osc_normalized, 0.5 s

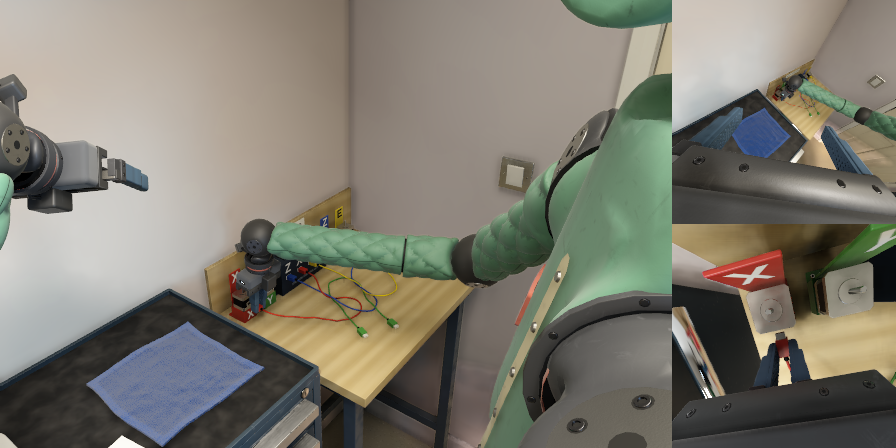R 784 -532 59, 12 -3 -99, -26 -96 0, 15. L 697 -34 609, 23 -79 -57, -93 -35 11, 110. Base. Camera 174 443 887, 33 -82 -47, -93 -37 -1

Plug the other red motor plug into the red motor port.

[0.083, -0.027, 0.003, 0.001, -0.011, 0.001, 0.99, 0.000, 0.000, 0.000, 0.000, 0.000, 0.000, -1.00, 0.000, 0.000, 0.000]
